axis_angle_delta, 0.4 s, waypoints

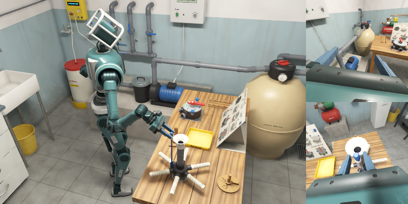R 346 -665 1100, 70 -41 -59, -50 -86 0, 36. L 214 536 1143, 97 -11 -20, -16 -94 -28, 110. Base. Camera 81 -1753 2058, 13 82 -55, 98 -18 -4

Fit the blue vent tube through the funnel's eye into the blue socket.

right position: -3.2 1.7 3.7; rotation: 0.99 0.01 -0.14 0.2
left position: 0.0 0.0 0.0
base: 0.0 0.0 0.0
